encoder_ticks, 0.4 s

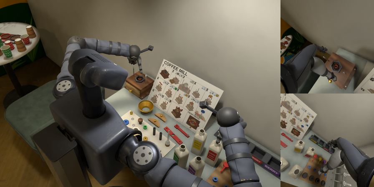R joints 105 85 -87 131 -104 77 -133, 440 -329 1140, 0 0 -100, 100 0 0, 96, tips 15 -12 123, 21 106 124, 4 106 125, -13 107 122, -28 104 102. L joints 100 51 -115 89 57 -71 111, 637 375 998, 15 -11 -98, -52 -86 1, 96, tips 15 11 123, 23 -105 125, 6 -102 126, -10 -40 66, -22 -39 59. Torso joints 748. Base. Camera -221 -497 1939, 51 51 -70, 70 -71 -1
3245,3015,1057,3535,866,2926,538,96,15,-12,123,21,106,124,4,106,125,-13,107,122,-28,104,102,3180,2633,745,3065,2695,1240,3310,96,15,11,123,23,-105,125,6,-102,126,-10,-40,66,-22,-39,59,748,0,0,2048

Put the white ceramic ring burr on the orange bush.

3246,3016,1058,3536,867,2926,538,96,15,-12,123,21,106,124,4,106,125,-13,107,122,-28,104,102,3192,2648,748,3092,2694,1241,3290,82,15,1,124,24,-93,126,6,-94,125,-10,-40,67,-21,-39,59,748,0,0,2048
